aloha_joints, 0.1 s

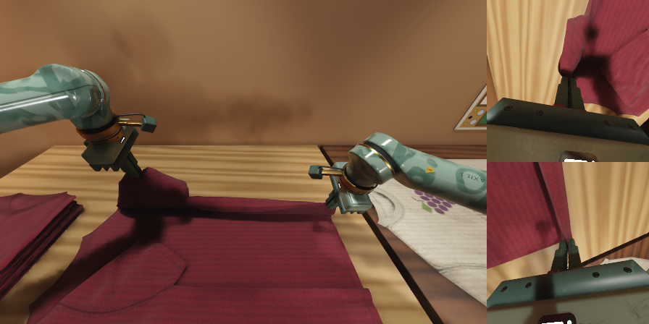R joints 92 53 -78 114 -145 103 -62, 553 -239 80, 34 0 -94, 94 1 34, 5. L joints 122 53 -97 103 123 -103 -8, 567 270 178, 25 0 -97, -97 0 -25, 4. Torso joints 212. Base. Head 0 36. Camera 211 0 461, 81 0 -58, 0 -100 0
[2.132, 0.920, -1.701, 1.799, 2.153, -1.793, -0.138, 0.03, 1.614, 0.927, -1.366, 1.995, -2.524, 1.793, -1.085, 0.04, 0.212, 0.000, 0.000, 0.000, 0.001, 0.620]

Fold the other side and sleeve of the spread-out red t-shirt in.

[2.114, 0.881, -1.691, 1.723, 2.143, -1.787, -0.176, 0.03, 1.617, 0.898, -1.366, 1.923, -2.517, 1.773, -1.116, 0.00, 0.212, -0.014, 0.000, 0.002, 0.002, 0.621]
